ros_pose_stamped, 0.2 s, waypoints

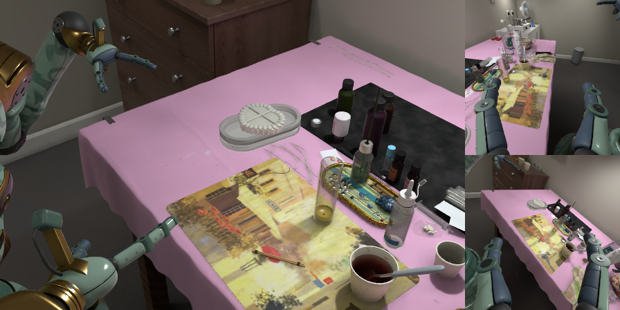R 343 -116 342, 12 94 -31, 90 2 43, 83, tips 0 -49 96, 0 49 97. L 210 288 274, 79 -59 -19, -60 -80 -2, 83, tips 0 50 96, 0 -49 97. Camera 484 -398 677, -11 77 -63, 99 14 0
right_pose: {position: {x: 0.3430, y: -0.1158, z: 0.3421}, orientation: {x: -0.468, y: -0.661, z: -0.518, w: 0.276}}
right_gripper: {position: 0.0832}
right_thumb: {thumb_x: 0.0000, thumb_y: -0.0495, thumb_z: 0.0965}
right_index: {index_x: 0.0000, index_y: 0.0490, index_z: 0.0969}
left_pose: {position: {x: 0.2095, y: 0.2881, z: 0.2742}, orientation: {x: 0.728, y: -0.251, z: 0.608, w: 0.193}}
left_gripper: {position: 0.0832}
left_thumb: {thumb_x: 0.0000, thumb_y: 0.0497, thumb_z: 0.0964}
left_index: {index_x: 0.0000, index_y: -0.0494, index_z: 0.0967}

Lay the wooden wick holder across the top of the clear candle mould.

left_pose: {position: {x: 0.2199, y: 0.2853, z: 0.2707}, orientation: {x: 0.728, y: -0.251, z: 0.608, w: 0.193}}
left_gripper: {position: 0.0746}
left_thumb: {thumb_x: 0.0000, thumb_y: 0.0407, thumb_z: 0.0954}
left_index: {index_x: 0.0000, index_y: -0.0384, index_z: 0.0937}
